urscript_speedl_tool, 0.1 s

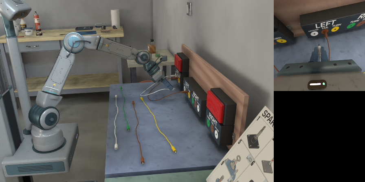R 164 508 1314, 66 75 -5, -7 0 -100, 11. Base. Camera 589, -1 37 93, 100 4 0

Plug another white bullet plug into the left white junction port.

speedl(in_tool([0.028, -0.023, 0.075, 0.22, 0.01, -0.31]), a=5)
rq_move(255)
set_base([0.000, 0.000, 0.00])
